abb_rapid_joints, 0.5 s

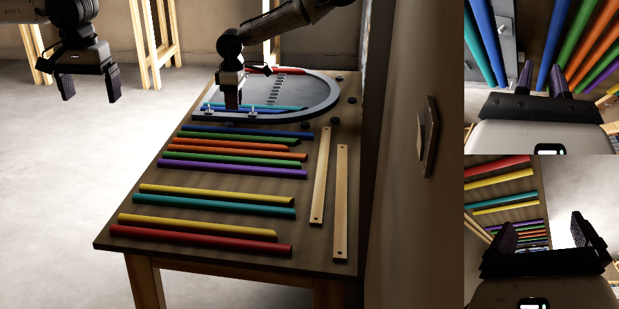R joints 65 7 -85 92 65 -92 84, 442 74 298, 0 0 -100, 0 -100 0, 94. L joints -18 60 -76 128 -10 -67 -3, 12 258 92, 6 0 -100, 100 0 6, 30. Torso joints 619. Base. Camera 1254 589 669, -83 -23 -50, -24 97 -6
T_ROB_R: MoveAbsJ [65.0,6.8,-85.4,92.5,65.2,-92.4,84.2], vmax, fine, tool0;
T_ROB_R: g_MoveTo 94.0;
T_ROB_L: MoveAbsJ [-18.2,60.0,-75.6,128.0,-10.0,-66.5,-3.2], vmax, fine, tool0;
T_ROB_L: g_MoveTo 30.2;
Set_torso [619.2];
Set_base [0.0,0.0,0.0];

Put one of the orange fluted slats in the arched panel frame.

T_ROB_L: MoveAbsJ [-4.1,56.8,-72.3,127.9,10.9,-71.8,-12.7], vmax, fine, tool0;
Set_base [0.1,0.0,0.0];
